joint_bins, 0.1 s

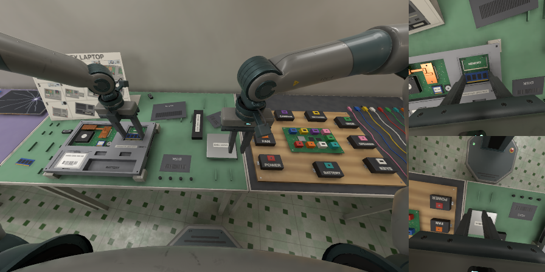R joints 104 31 -99 134 -82 81 102, 413 -99 134, 0 0 -100, 0 100 0, 30. L joints -53 136 31 118 102 -52 55, 520 320 63, -1 0 -100, -1 -100 0, 66. Torso joints 622. Base. Camera 131 3 559, 62 2 -78, 3 -100 0

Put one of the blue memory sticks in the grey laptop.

128 128 128 128 128 128 128 59 128 128 128 129 127 129 129 152 128 128 128 128
